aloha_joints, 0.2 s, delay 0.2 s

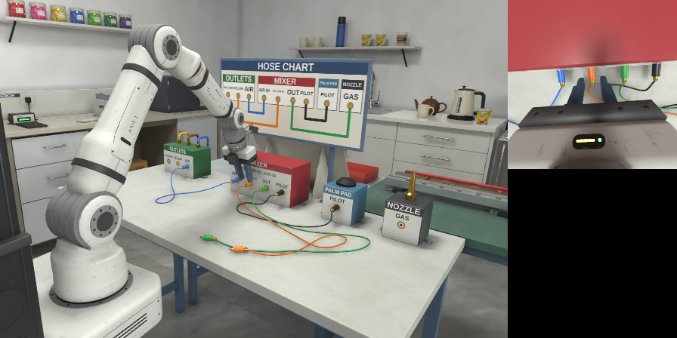R joints 1 28 100 -6 32 13, 671 -21 80, 34 -6 -94, -16 -99 1, 30. Torso joints 379. Base. Camera -392 -636 450, 85 46 -27, 49 -87 2
[0.014, 0.481, 1.750, -0.110, 0.562, 0.228, 0.27, 0.379, 0.000, 0.000, 0.000]

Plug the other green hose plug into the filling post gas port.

[0.049, 0.342, 1.915, -0.095, 0.523, -0.115, 0.27, 0.379, 0.000, 0.000, 0.000]
